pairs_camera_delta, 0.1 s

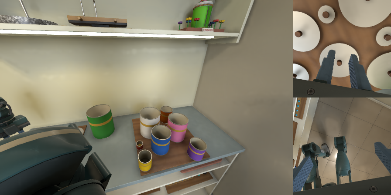R 374 175 115, 0 89 45, 76 30 -58, 110. L -600 214 466, 0 89 45, 40 -41 82, 26. Base. Head 41 27. Camera 510, 0 -89 -45

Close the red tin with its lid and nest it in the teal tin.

R: position x=+0 y=+0 z=+0 | L: position x=-46 y=+17 z=-9 rotation rx=+0.0 ry=+0.1 rz=+0.6 | base forward=+0 left=+0 turn_left=+0.0 | head pan=-0.1 tilt=+0.0
